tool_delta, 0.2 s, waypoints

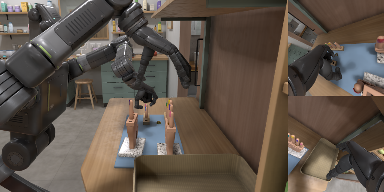R 42 133 541, 0 100 -1, 100 0 -5, 96, tips 15 -12 123, 21 106 124, 4 106 125, -13 107 122, -28 104 102. L 7 344 920, 1 100 1, -79 1 -62, 25, tips 16 -19 107, 16 -74 108, 6 -44 74, -10 -40 66, -22 -39 59. Camera 475, 0 30 95, 100 1 0

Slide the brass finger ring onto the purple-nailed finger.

R501500499500500500500 L483451541500501459496t500499500i500501499m500500500r500500499l501500501
